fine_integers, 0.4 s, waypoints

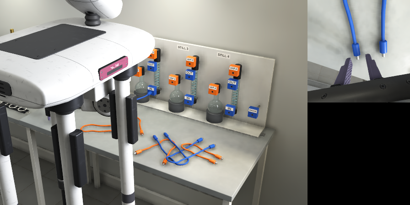R 450 531 31, -8 -5 -100, 63 -78 -1, 32. Base. Camera -819 -816 999, 77 46 -44, 51 -86 1
45024,53129,3088,29364,10353,-1419,3201,0,0,0

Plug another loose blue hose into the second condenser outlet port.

45505,52690,5272,28700,10773,-2818,3201,0,22,1
